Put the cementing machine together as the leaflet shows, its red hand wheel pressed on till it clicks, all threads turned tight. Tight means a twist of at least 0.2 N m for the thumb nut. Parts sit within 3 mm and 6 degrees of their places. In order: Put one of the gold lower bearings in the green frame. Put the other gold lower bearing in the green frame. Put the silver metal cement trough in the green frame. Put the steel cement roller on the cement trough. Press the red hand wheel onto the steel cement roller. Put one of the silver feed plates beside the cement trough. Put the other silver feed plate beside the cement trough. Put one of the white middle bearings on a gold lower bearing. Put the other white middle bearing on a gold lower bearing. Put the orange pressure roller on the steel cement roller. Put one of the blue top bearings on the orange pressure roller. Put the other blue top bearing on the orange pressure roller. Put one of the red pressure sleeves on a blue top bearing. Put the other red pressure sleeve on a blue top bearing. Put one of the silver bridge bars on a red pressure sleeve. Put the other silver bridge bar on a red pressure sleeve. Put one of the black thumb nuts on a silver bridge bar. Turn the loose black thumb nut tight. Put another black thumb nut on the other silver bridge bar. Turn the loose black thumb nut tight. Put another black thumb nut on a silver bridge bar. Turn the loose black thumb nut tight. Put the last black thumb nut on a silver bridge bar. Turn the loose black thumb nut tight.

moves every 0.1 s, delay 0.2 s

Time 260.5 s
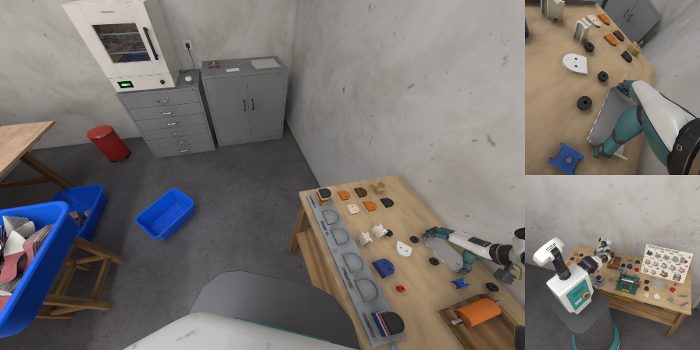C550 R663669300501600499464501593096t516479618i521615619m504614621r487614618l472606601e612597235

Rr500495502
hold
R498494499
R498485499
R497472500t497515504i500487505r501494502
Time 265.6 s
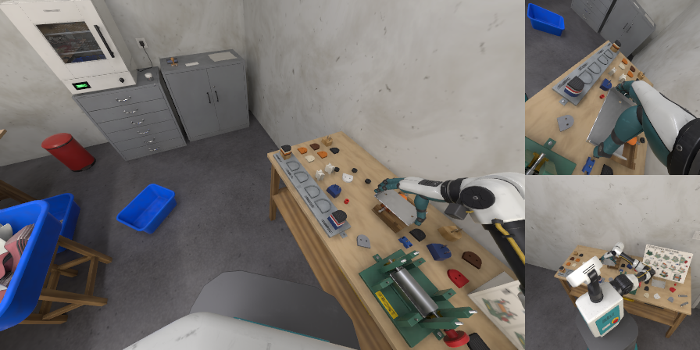C550 R606623321500600499452501588096t516479618i521614620m504613622r487612619l472603602e616593219

B457482478
B454482477
B452481475
B452481475
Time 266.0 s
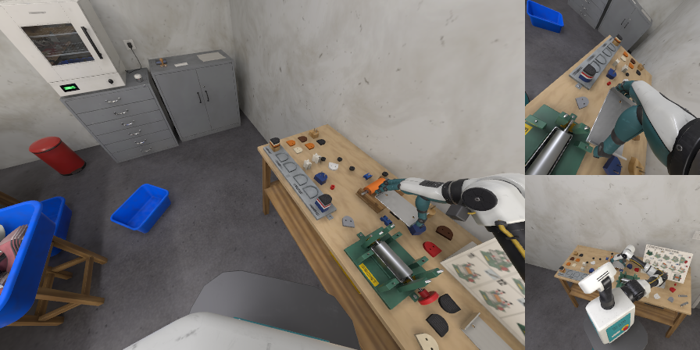C550 R605622321500600500452500588096t516479618i521614620m504613622r487612619l472603603e615594221

Rt495512503i500489504r501492503 B453481476
B456482477
B460484479
Rr501490503 B466487483
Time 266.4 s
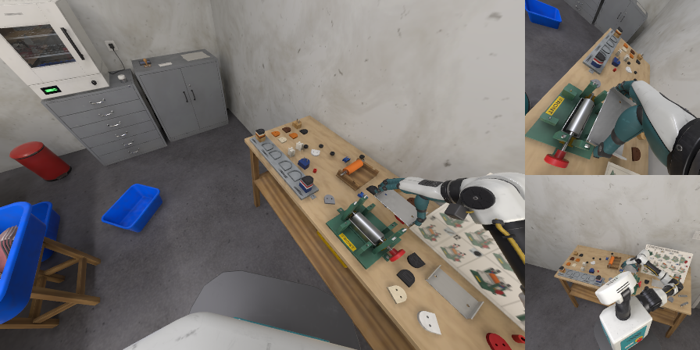C550 R605622322500600500452500588096t515479618i521614620m504613622r488612619l472603603e615594222

B473489486
B482492490
B491496495
hold
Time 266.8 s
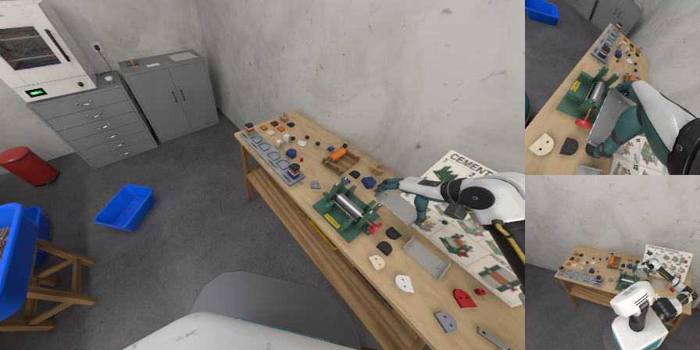C550 R605622322500600500452500588096t515479618i521614620m504613622r488612619l472603603e614595226

hold
hold
hold
hold
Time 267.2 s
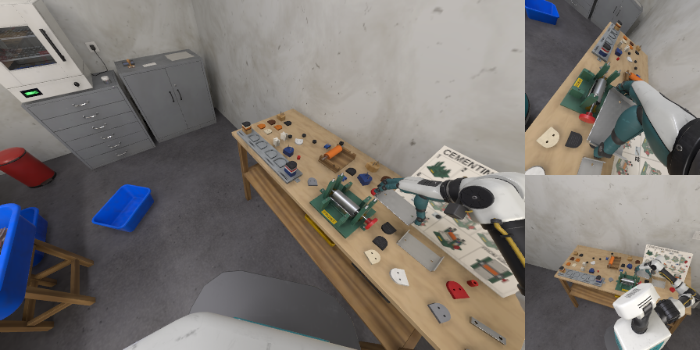C550 R605622322500600500452500588096t515479618i521614620m504613622r488612619l472603602e615594225

R480498505500499500500
R459498513500497500500
R445498519501496500500
R444497519500496499500
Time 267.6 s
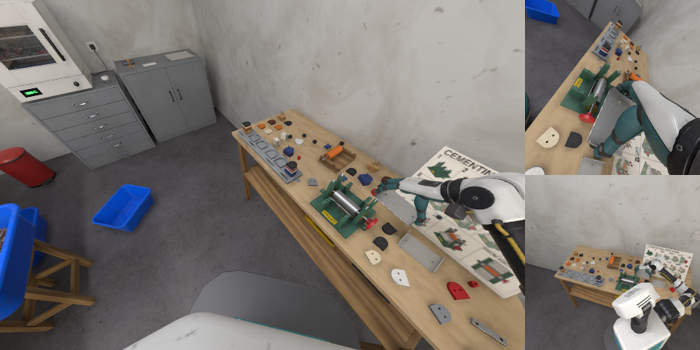C550 R601623323500600499451500587096t515479618i521614620m504613622r488612619l472603603e609602231

R445498518500496499500
R447500517500496500500
R453511515500496500500t496511503i499490504m501490503r500490503
R460524512500497500500
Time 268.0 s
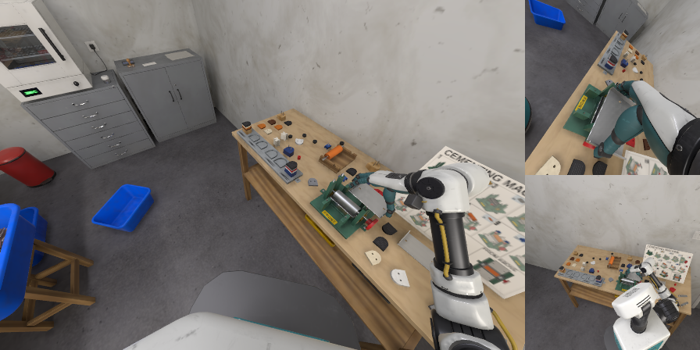C550 R581622330500600500446500584096t515479618i521614620m504613622r488612619l472603603e584621248

R474537507
R487543503
R496540500
R499532499
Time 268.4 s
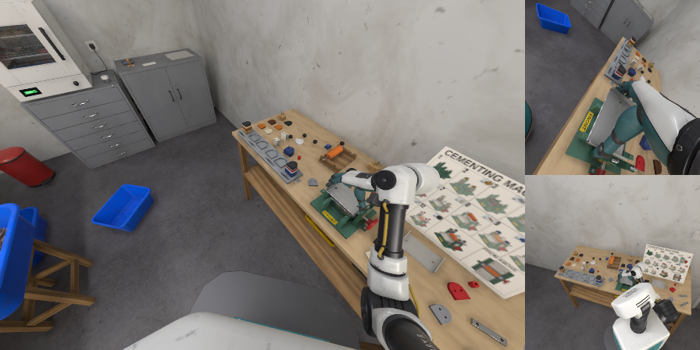C550 R568633334500600500444500583096t515478618i521614620m504612623r487612619l472603603e564628252

R499522499
R499516499
R498509500
hold
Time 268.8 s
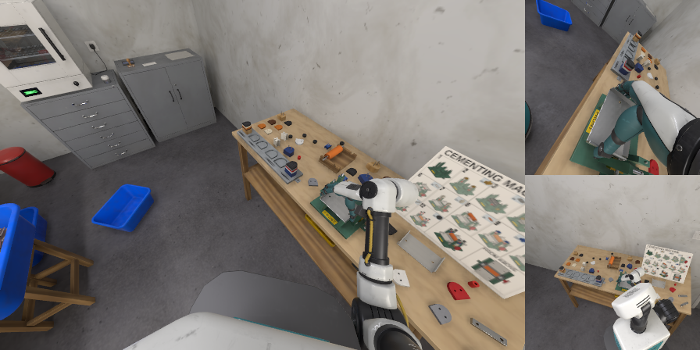C550 R568645334500600500444500583096t515478618i521614620m504612623r487612619l472603603e561630248

hold
R499498499
hold
Ri500491503r501490503
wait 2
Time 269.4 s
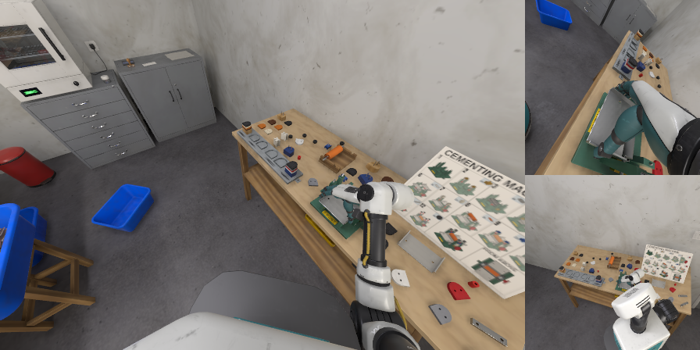C550 R568647334500600500444500583096t515478618i521614620m504612623r487612619l472603603e561630247

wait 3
R499498499
hold
hold
R499499500m500491501
R499500502501499499500
R499502502
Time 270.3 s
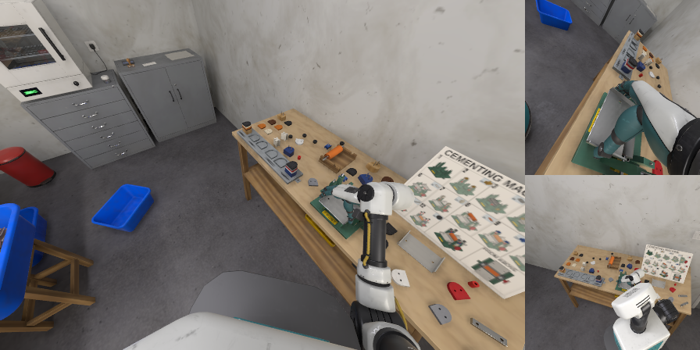C550 R568647334500600500444500583096t515478618i521614620m504612623r487612619l472603603e561630247

R499503501
R499504500
R499504500
R499504500
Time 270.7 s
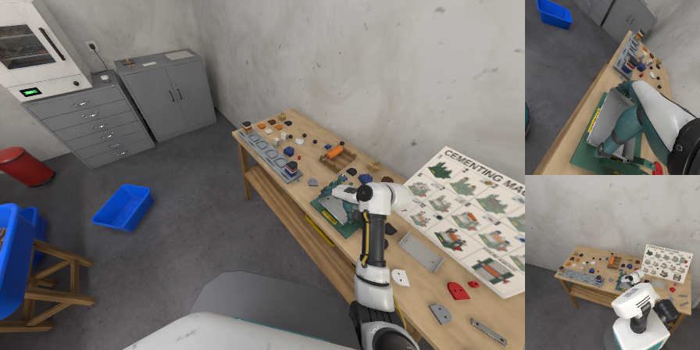C550 R568649335500600501443500582096t515478618i521614620m504612622r487612619l472603603e561630247

R499504499
R499504499
R499504499
R499503500
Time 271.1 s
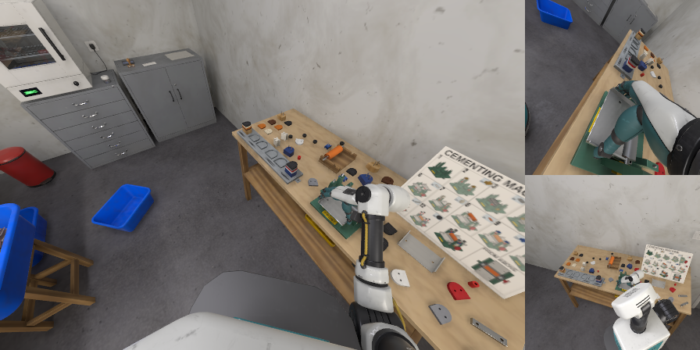C550 R568651335500600501443500582096t515478618i521614620m504612622r487612619l472603603e560631246

R499498500
hold
hold
hold
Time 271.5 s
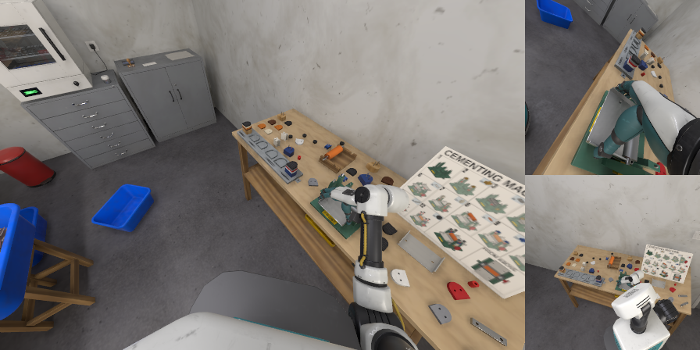C550 R568652335501600500443500582096t515478618i521614620m504612622r487612619l472603603e560631247

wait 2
Ri500493503m500492502l500499501
R499499499t499505502i500497502m500496501r500496502l500501500
Rt500499500i500501500m500501500r500501500
Rt500497498i500502498m500502498r500502498l500503498
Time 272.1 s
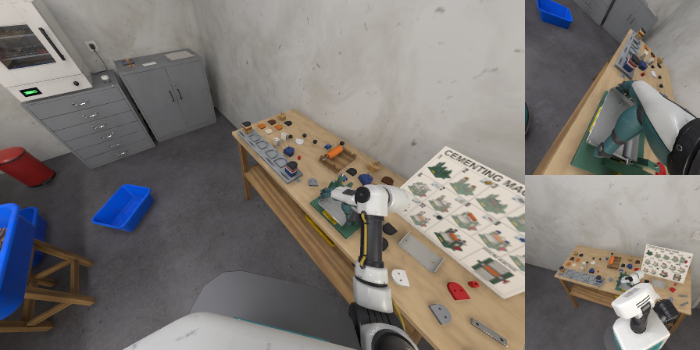C550 R568652335501600501443500582096t515478618i521615620m504613622r487612619l472603603e560631246

Rt504496497i500503497m500504497r500504497l500504497
Rt502494495i500506494m500508493r500509493l500509494
Rt497496496i500505496m500507495
Rt497499499i500503498m500504497r500505496l500508494
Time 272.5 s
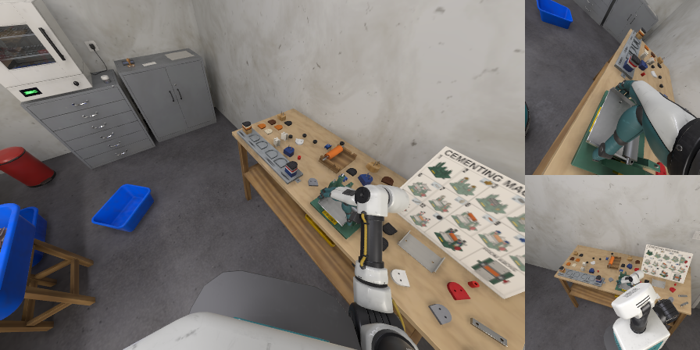C550 R568652335501600501443500582096t518473615i521618617m504617619r487617616l473606601e560631246

R499498500t498502501
R499493500i500499501l500505496
R499484500l499505496
R499472500
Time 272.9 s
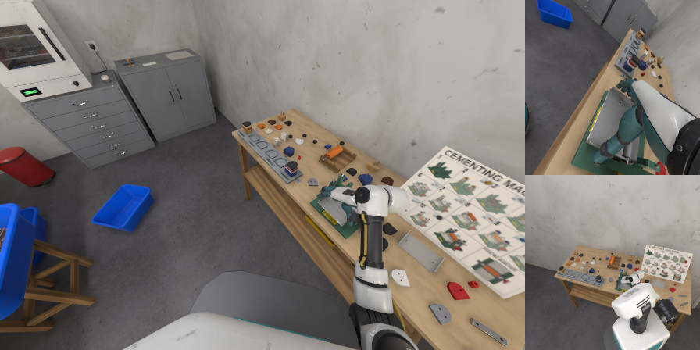C550 R568651335500600501443500582096t515473614i521621615m504621616r487622612l473614595e560631246

R499462499r501499500
R499451499
R501444499
R514450495
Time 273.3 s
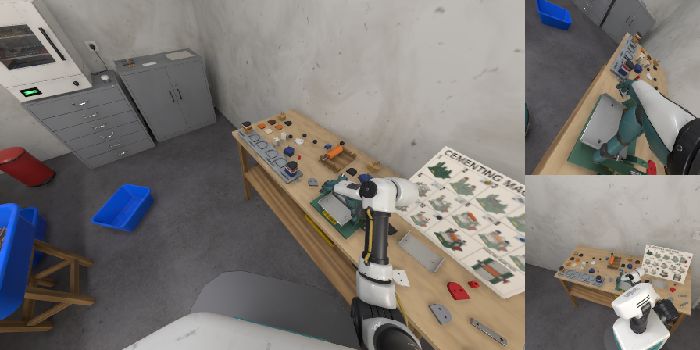C550 R568638335501600501443500582096t515473614i521620615m504621616r488621612l472617593e563629251

R533467487
R549484481
R557493477
R558498477
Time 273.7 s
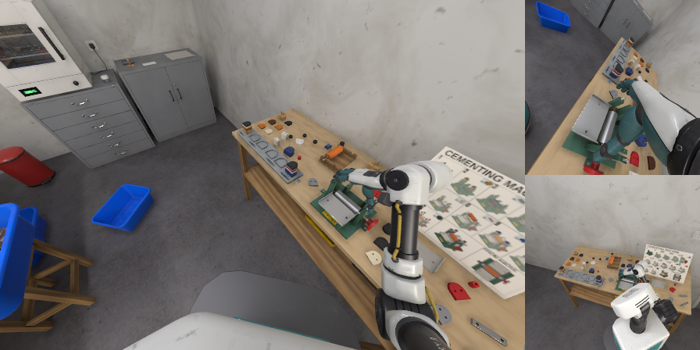C550 R579624331501600501443500582096t515473614i521620615m504621616r488621612l472617593e584621248

R556502478
R555507479
R554512480
R555518480500501500500
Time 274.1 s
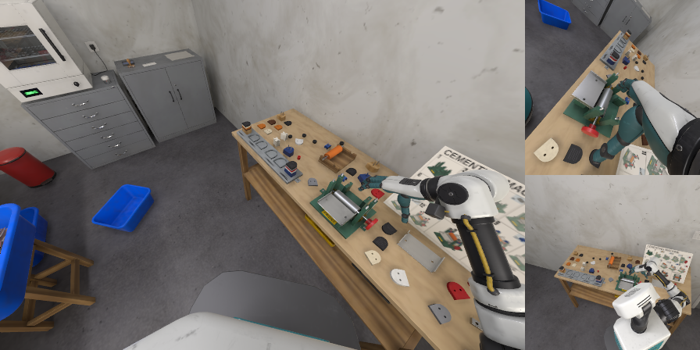C550 R600626323500600501443500582096t515473614i521620615m504621616r488621612l472617593e610601229

R553522481
R552527481
R549531481
R547533482
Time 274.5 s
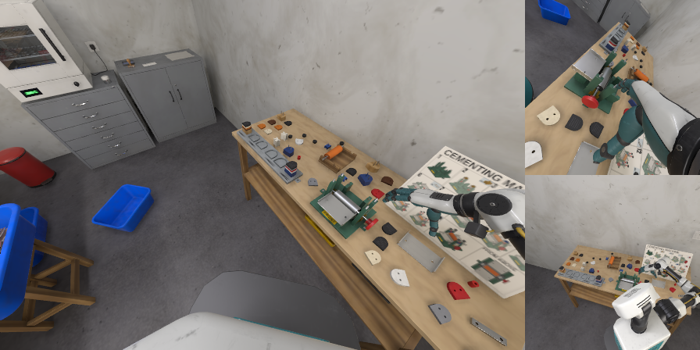C550 R622634315500600501444499583096t515473614i521620615m504621616r488621612l472617593e619585219

R545533483
R541530485
R535526486
R527520489
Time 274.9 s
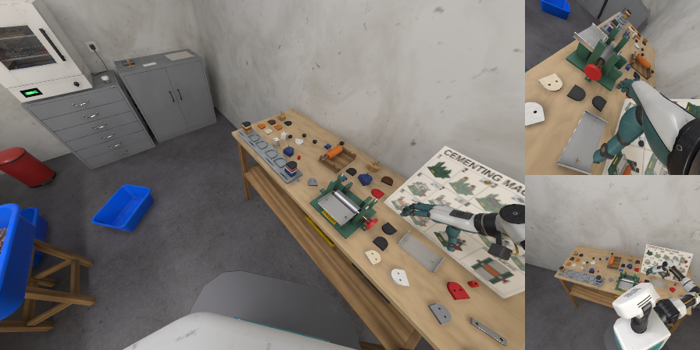C550 R640647309500600501444499583096t515473614i521620615m504621616r488621612l472617593e617589221

R519514492
R510507496
R504502498
R501500499
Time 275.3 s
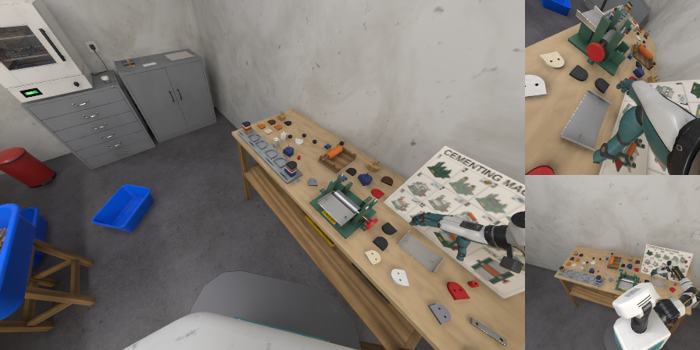C550 R648654305500600501444499583096t515473614i521620615m504621616r488621612l472617593e615592225

hold
hold
hold
R498512499499500500500t500496497i500504497m500503497r500504497l499504496
R497526499
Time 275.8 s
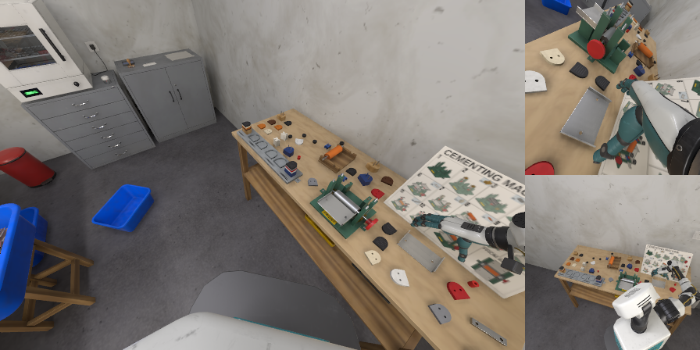C550 R649654305500600501444500583096t515473614i521620615m504621616r488621612l472617593e615593225

R497532500499499500500t500497498
R498526500i500501499
R498519500
R498513499500500500500
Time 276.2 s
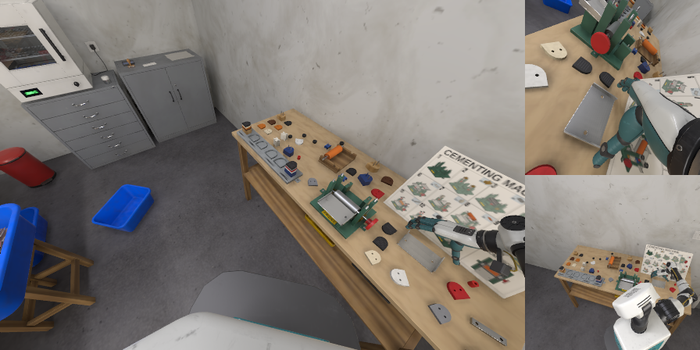C550 R649664305500600500443500582096t515469612i521624612m504624613r488625609l471620589e611599231

R499507499
hold
hold
hold
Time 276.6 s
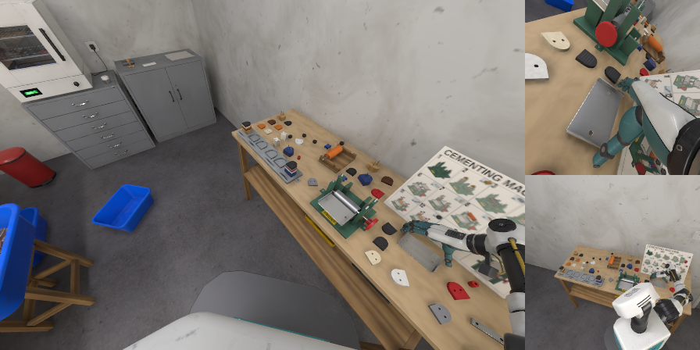C550 R648669305500600499443500582096t515469612i521624612m504624613r488625609l471620589e610601233

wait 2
Rt500505503i500494505m500495505r500495504l501494506
Rt500511507i500488509m500489509r500489508l501489510
Rt500512507i500487508m500488508r500489508l501488510
Ri500485508m500487508r500489508l500489508
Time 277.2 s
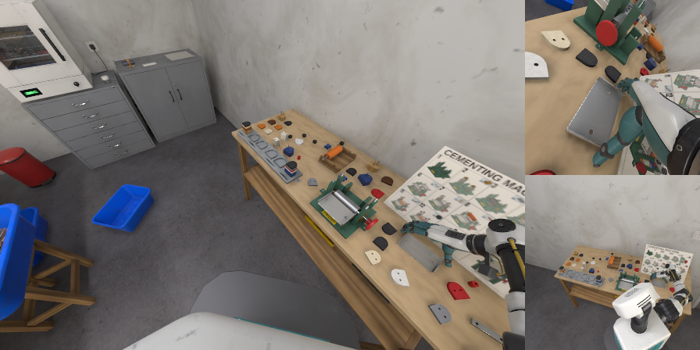C550 R649669305500600499443500582096t515473615i521619616m504620617r488620613l472615594e610601233

Rt500501501i500495502m500500499l500496503
Rt500503501i500493503m500499499
Rt500511504i499491503m500499498
Rt501514505i499490503m500496500
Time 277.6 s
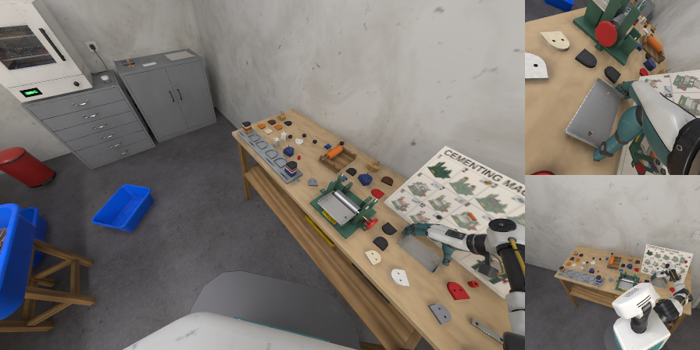C550 R649669305500600500443500582096t515475617i521614620m504614621r488610621l472607601e610601233

Rt501514505i499486505m500491503r500497501l500498501
Rt500516505i500484507r500495501l500496502
Ri500484506
hold
hold
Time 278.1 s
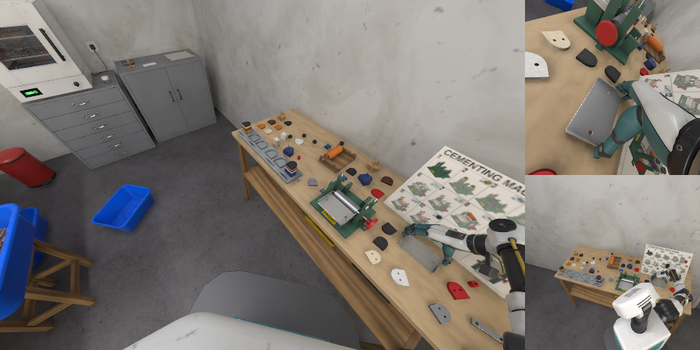C550 R649669305500600500443500582096t516478618i521615620m504613622r488606622l472604602e610600233

R498490500
R497479500
R497465503t498514503i499483506m501490502
R493456506
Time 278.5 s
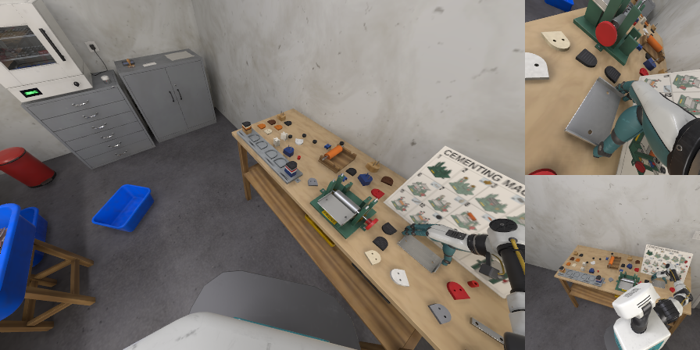C550 R648667305500600499443500582096t516480619i522615620m504614622r488605622l472603603e611599231

R486452515
R478454524t497512503i499481507
R473456532
R472458535
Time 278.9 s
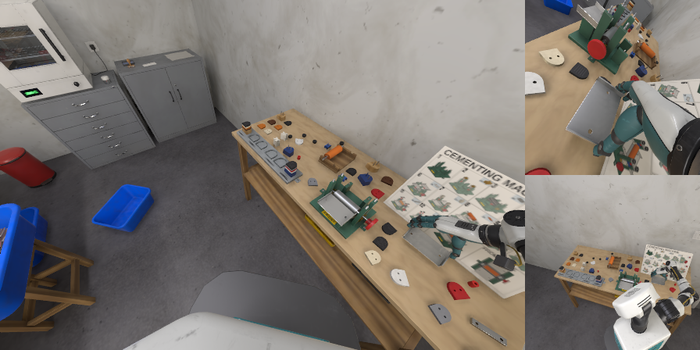C550 R645652309500600499443501582096t516481619i522616619m504615621r488605622l472603603e615594228

R471459536
R471461536500501500500
R470464538
R467468540
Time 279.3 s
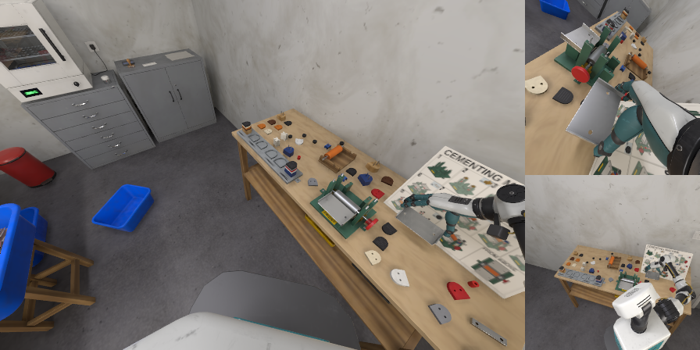C550 R635636322500600499443501582096t515480619i522616620m504614622r488605622l472603603e612597237

R465475542
R464482545
R463489546
R463495546
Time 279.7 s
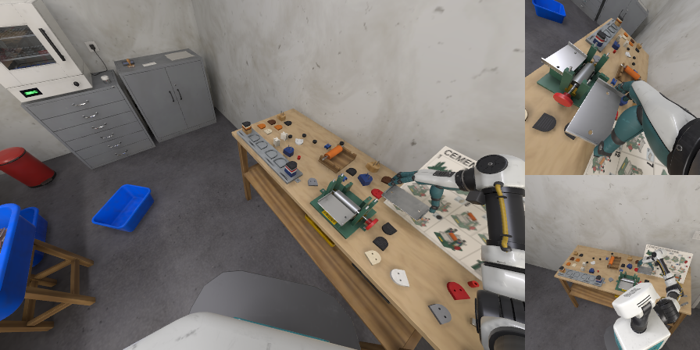C550 R623626338500600499444501583096t515480619i522616620m504614622r488605622l472603603e602602256

R463502544t497511503i499482506m501488503
R467511540
R478527526
R489541512
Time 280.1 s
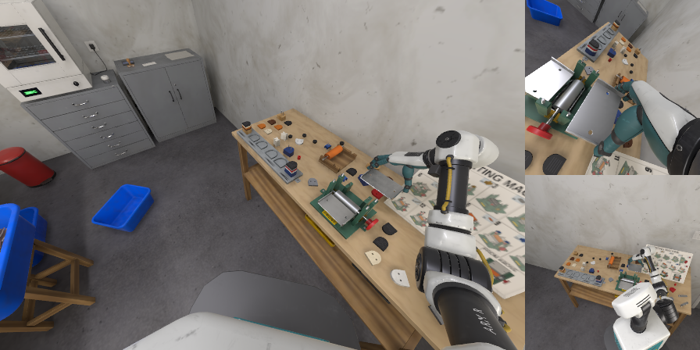C550 R610625355500600499443501582096t515479619i522615620m504614622r488605622l472603603e588602274

R497545502
R499538499t499512503m500489502
R499527499
R499519499
